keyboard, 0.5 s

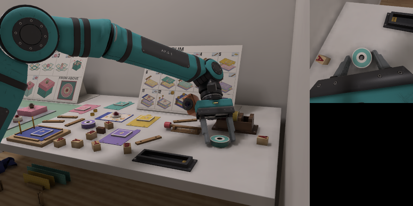R 179 326 749, 5 76 -65, -100 0 -8, 66. Base. Camera 345, -1 27 96, 100 5 0

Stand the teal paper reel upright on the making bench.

> x16
